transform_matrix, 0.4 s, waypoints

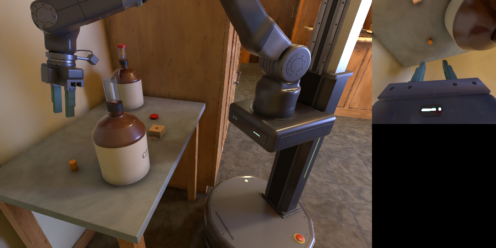R 745 -91 212, 21 17 -96, -62 79 0, 44. Camera 631 510 460, -34 -80 -50, -92 39 0
matrix: -0.759 -0.616 0.212 0.745 -0.593 0.788 0.165 -0.091 -0.269 0.000 -0.963 0.212; gripper: 0.044

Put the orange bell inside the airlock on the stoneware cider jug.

matrix: -0.425 -0.884 0.196 0.769 -0.805 0.468 0.364 -0.099 -0.413 -0.003 -0.911 0.078
